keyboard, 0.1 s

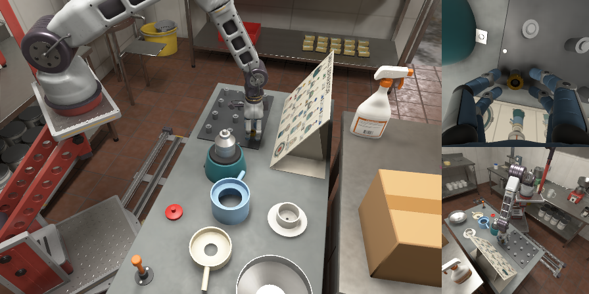R 98 792 867, 0 100 0, 1 0 100, 47, tips 19 -32 147, 18 32 147, -18 32 147, -18 -33 147. Base. Camera 1625, -2 71 70, 100 3 0

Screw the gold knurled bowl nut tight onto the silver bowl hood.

> f1 x9 thumb 0 -6 0 index 0 6 0 middle 0 6 0 ring 0 -6 0
